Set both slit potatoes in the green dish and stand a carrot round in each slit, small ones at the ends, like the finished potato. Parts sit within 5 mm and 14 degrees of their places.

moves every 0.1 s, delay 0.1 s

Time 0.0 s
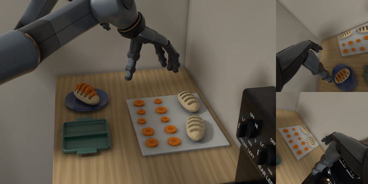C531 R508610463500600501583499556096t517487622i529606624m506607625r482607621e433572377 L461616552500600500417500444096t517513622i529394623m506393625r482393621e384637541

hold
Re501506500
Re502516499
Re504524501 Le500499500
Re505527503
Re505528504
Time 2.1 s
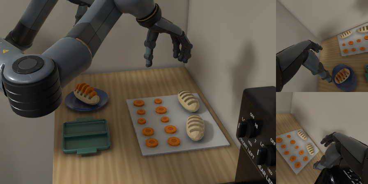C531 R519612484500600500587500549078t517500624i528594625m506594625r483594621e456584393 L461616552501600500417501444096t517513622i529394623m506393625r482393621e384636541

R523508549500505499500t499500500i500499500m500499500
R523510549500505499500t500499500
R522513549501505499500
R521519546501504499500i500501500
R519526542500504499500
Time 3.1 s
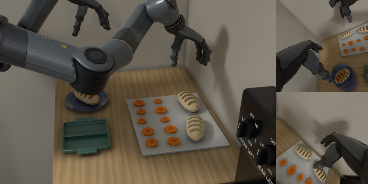C531 R542637531499600500594501533076t517501624i528593625m506593625r483594621e474601442 L461616552501600500417500444096t517513622i529394623m506393625r482393621e384637541

R508549521501502499500e494512527
R508549518
R506541513501501500500
R503532509
R501519505
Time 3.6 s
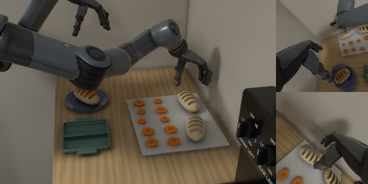C531 R547658540500600500595500531076t517501624i528593625m506593625r483594621e470607458 L461616552500600500417500444096t517513622i529394623m506393625r482393621e384637541

R499508502500500499500
R499501500
hold
hold
R499505500
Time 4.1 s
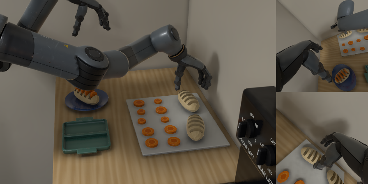C531 R547663541500600500595500530076t517501624i528593625m506593625r483594621e469608460 L461616552500600500417500444096t517513622i529394623m506393625r482393621e384637541

R498510501
R498515501
R499518501501501500500
R500520500
R500519500500500500500
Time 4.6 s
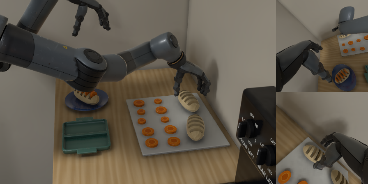C531 R546670541500600501595500530076t517501624i528593625m506593625r483594621e468610462 L461616552500600500417500444096t517513622i529394623m506393625r482393621e384637541

R500516500
R499513501
R499507500
hold
R500500499
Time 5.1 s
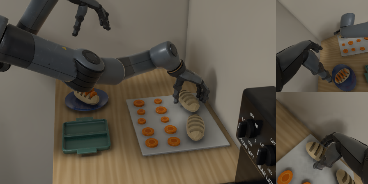C531 R546677542500600500595500530076t517501624i528593625m506593625r483594621e466612465 L461616552500600500417500444096t517513622i529394623m506393625r482393621e384637541

hold
R500500500i500499500m500498500r500499500
Rt500505500i499494500m500493500r501493500
Rt500510500i499489500m500488500r501488500
Rt500510500i499489500m500488500r501488500
